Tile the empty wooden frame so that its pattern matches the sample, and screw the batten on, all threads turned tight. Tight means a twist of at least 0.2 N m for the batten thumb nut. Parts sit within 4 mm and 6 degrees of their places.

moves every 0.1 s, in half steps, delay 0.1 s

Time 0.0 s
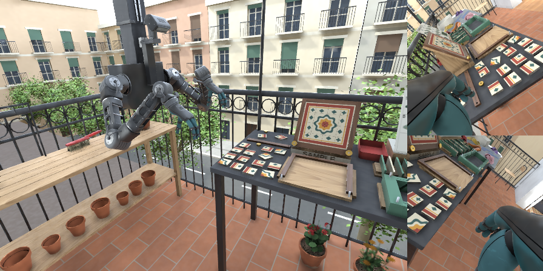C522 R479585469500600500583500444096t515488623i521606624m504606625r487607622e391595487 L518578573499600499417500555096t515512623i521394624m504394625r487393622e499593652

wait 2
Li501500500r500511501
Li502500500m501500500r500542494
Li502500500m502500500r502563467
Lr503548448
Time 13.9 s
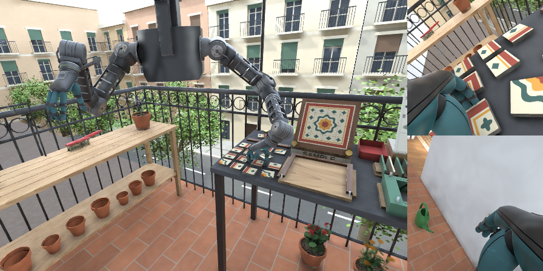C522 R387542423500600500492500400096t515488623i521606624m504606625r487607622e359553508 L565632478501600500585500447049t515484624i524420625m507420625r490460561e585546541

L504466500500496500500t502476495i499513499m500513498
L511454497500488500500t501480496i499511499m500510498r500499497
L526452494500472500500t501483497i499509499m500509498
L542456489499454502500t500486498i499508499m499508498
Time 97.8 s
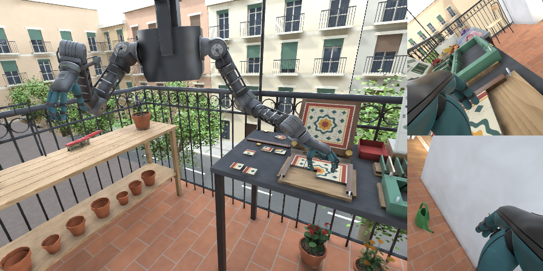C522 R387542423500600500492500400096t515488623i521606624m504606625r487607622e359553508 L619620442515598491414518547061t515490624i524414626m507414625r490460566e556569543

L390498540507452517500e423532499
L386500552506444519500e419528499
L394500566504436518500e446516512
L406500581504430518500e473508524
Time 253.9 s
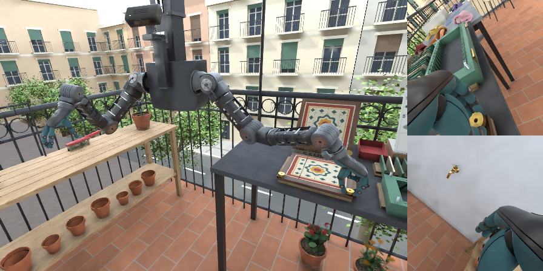C522 R341582461500600500454500411096t515488623i521606624m504606625r487607622e349593551 L630625407500600501419500559019t516469624i523435625m507435625r490458559e562595496

L501500503499614502500
L501500503499610502500r500499498
L502500501499610502500
L500500500499578502500t499493498i500504499m500505498r500499500
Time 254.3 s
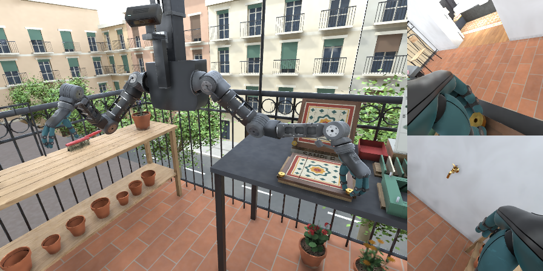C522 R341582461500600500454500411096t515488623i521606624m504606625r487607622e349593551 L630625407500600501485499599019t516469624i523436625m507434625r490458556e571585496

L499500502499498502500t500499500i500501500m500501500r500501501
L498500504499428502500t500501500i500498500m500498500
L496502503500396500500t500503500i500496500m500496500e458562532
L497502501500392500500t500506500i499494500m500495500r500501502
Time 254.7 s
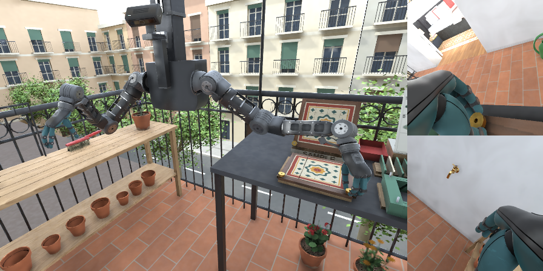C522 R341582461500600500454500411096t515488623i521606624m504606625r487607622e349593551 L630625408500600500476500597022t515470624i524434625m507432626r490458557e568590499

L499500497500388500500t500506500i499494500m500496499r500501505
L501498498498384499500t500505500m500498500r500501506
L500500496499380497500i500499500m499500500r500501506
L498500495501376498500i501501500
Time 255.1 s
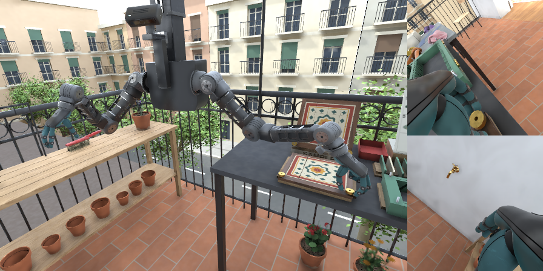C522 R341582461500600500454500411096t515488623i521606624m504606625r487607622e349594550 L630626408499600500413499550035t515477624i523427625m507427625r490460562e560595493

L501498494501376498500m500501500r500500502
L506498497501378498500r500500501
L506498501503406499500
L504498502503450499500r500500501
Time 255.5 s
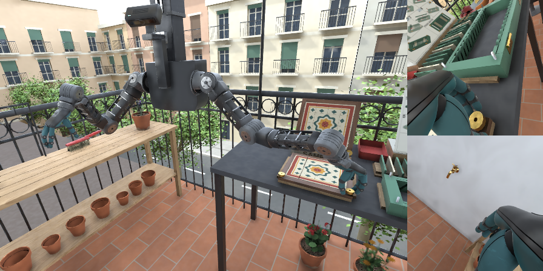C522 R341582461500600500454500411096t515488623i521606624m504606625r487607622e349594551 L630626406500600499405500467034t515478624i524428625m506428625r490460565e556586473

hold
hold
L499500502
hold
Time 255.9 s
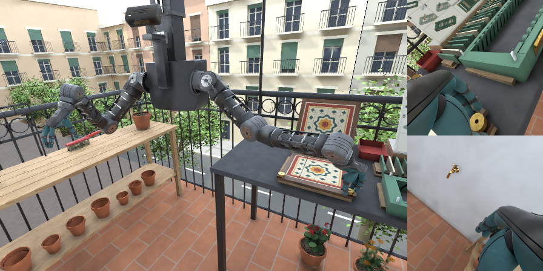C522 R341582461500600500454500411096t515488623i521606624m504606625r487607622e349594551 L630626407500600500410500456034t515478624i524428625m506428625r490460566e556584471

hold
L500500500t500489500i500512500m500512500
L499500497499508502500
L497500496499546502500t500489500m500511500
